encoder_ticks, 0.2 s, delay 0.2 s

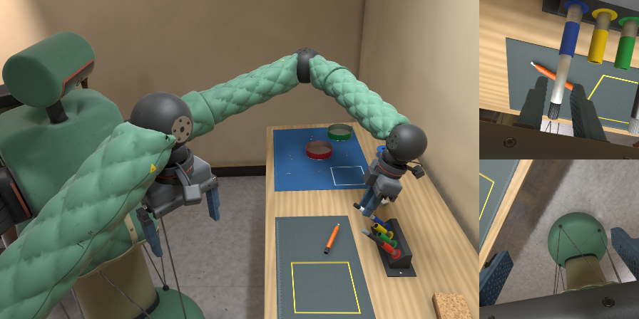R joints 94 22 -62 118 108 -113 101, 542 44 330, 0 0 -100, 0 -100 0, 110. L joints -44 102 42 109 116 -91 71, 605 531 112, -25 -25 -94, 71 -70 0, 27. Torso joints 528. Camera 974 -157 759, -67 52 -54, 65 75 -9
3122,2295,1337,3387,3276,758,3194,110,1544,3207,2528,3283,3369,1013,2855,27,528

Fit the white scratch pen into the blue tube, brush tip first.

3122,2296,1338,3389,3277,758,3194,110,1559,3210,2531,3277,3372,998,2856,27,528
